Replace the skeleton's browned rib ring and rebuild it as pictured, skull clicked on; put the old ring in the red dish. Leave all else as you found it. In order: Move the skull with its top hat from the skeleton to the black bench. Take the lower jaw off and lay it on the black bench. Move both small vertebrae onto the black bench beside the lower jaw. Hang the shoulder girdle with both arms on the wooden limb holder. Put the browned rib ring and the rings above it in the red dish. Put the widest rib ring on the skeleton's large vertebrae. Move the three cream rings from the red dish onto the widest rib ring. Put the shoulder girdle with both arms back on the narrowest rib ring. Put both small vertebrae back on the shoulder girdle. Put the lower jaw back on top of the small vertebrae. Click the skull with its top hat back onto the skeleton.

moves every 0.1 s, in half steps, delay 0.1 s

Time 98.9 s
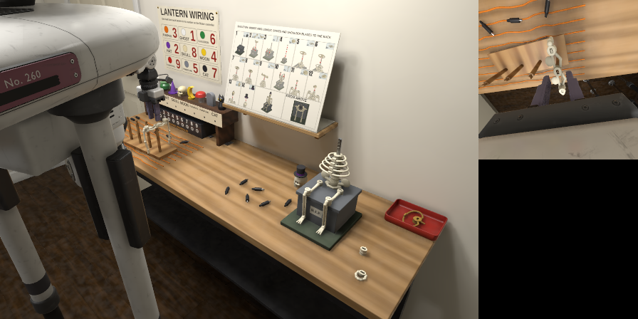C529 R414635559500600500578500438030e375580477

R502500501
hold
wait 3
R500516500
R502532501
R502540501
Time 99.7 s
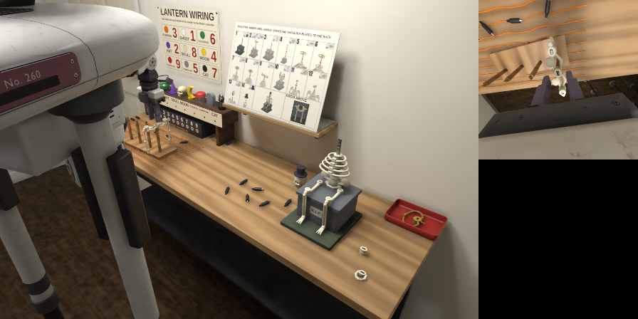C529 R414637559500600500578500438030e376581477

R500534500
R500522500
hold
hold
R500500500500500500482
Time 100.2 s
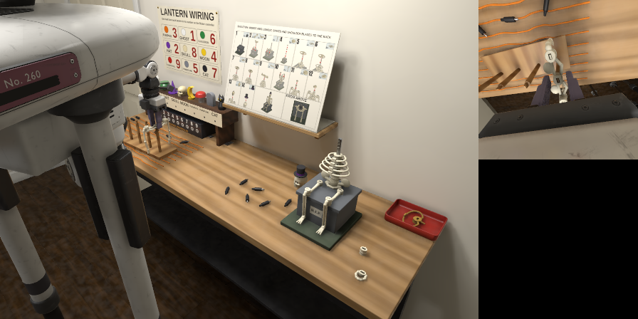C529 R414643559500600500578500438030e375584477

hold
hold
hold
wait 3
R498500499500500500492
hold
